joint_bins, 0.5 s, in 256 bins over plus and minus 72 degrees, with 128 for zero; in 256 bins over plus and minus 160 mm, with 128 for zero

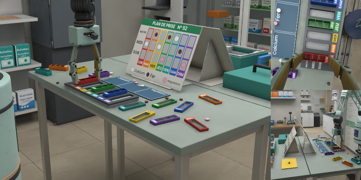R joints -35 52 102 0 25 126, 672 450 46, 0 0 -100, -100 1 0, 105. Torso joints 262. Base. Camera -242 -1112 546, 58 76 -30, 79 -61 -1

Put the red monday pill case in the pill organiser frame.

128 128 128 128 128 128 171 128 128 128 128
